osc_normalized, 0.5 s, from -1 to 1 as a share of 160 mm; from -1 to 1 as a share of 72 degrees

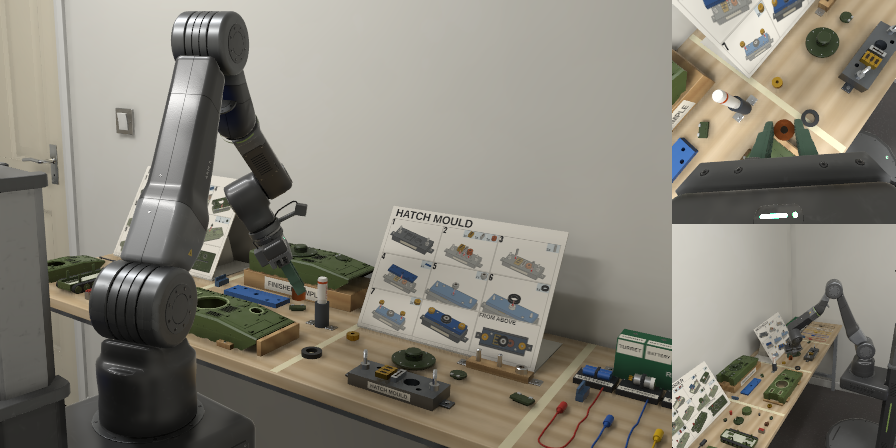R 529 137 134, 38 -33 -87, -66 -75 0, 29. Base. Camera -489 -840 593, 74 64 -22, 66 -75 2

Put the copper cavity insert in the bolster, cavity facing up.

[-0.084, -0.749, -0.025, 0.000, 0.004, -0.155, 0.99, 0.000, 0.000, 0.000]
